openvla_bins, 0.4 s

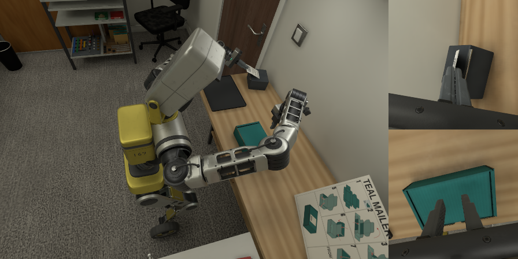R 372 3 965, -7 58 81, 28 79 -55, 28. L 320 -382 1293, 82 56 11, -44 51 74, 0. Base. Camera 919, 7 -58 -81

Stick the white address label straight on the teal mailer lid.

128 128 128 128 128 128 64 121 152 79 128 123 123 0 128 128 128
